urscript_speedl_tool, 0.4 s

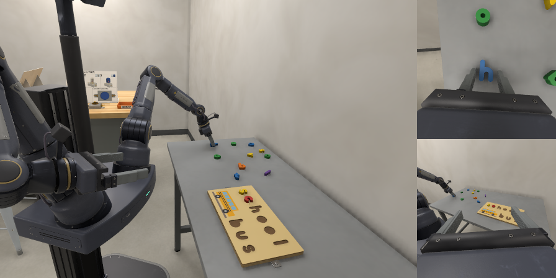R -173 264 487, 70 18 69, 70 -4 -71, 110. L 52 534 1314, 43 90 4, 11 0 -99, 47. Base. Camera 558, 2 36 93, 100 -5 0

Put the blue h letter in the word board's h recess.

speedl(in_tool([0.000, 0.000, 0.000, 0.00, 0.00, 0.00]), a=5) # right
rq_move(0) # right
speedl(in_tool([-0.001, -0.001, 0.001, -0.01, 0.00, 0.00]), a=5) # left
rq_move(255) # left
set_base([0.000, 0.000, 0.000])
